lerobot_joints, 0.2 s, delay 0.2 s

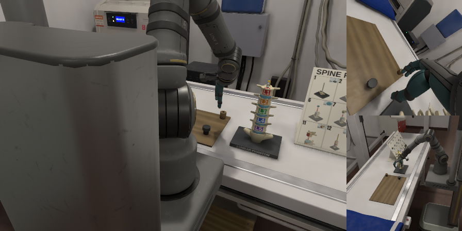R joints -32 23 -39 121 86 26 -98, 500 22 155, 2 -1 -100, 94 34 2, 53, tips 12 6 105, 20 71 105, 5 72 106. Torso joints 569. Base. Camera -280 -195 515, 78 41 -47, 47 -88 1
{"j1.pos": -31.8, "j2.pos": 22.9, "j3.pos": -39.2, "j4.pos": 121.3, "j5.pos": 86.1, "j6.pos": 25.9, "j7.pos": -97.5, "grip.pos": 65, "thumb_x.pos": 12.2, "thumb_y.pos": 6.3, "thumb_z.pos": 104.6, "index_x.pos": 20.4, "index_y.pos": 71.2, "index_z.pos": 105.4, "middle_x.pos": 5.3, "middle_y.pos": 71.9, "middle_z.pos": 105.6, "t1.pos": 568.8, "forward.pos": 0.0, "left.pos": 0.0, "turn_left.pos": 0.0}

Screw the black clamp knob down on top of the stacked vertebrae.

{"j1.pos": -26.0, "j2.pos": 31.6, "j3.pos": -33.8, "j4.pos": 118.2, "j5.pos": 91.4, "j6.pos": 37.3, "j7.pos": -115.6, "grip.pos": 66, "thumb_x.pos": 12.3, "thumb_y.pos": 5.8, "thumb_z.pos": 104.6, "index_x.pos": 20.4, "index_y.pos": 71.4, "index_z.pos": 105.4, "middle_x.pos": 5.4, "middle_y.pos": 72.1, "middle_z.pos": 105.6, "t1.pos": 568.8, "forward.pos": 0.0, "left.pos": 0.0, "turn_left.pos": 0.0}
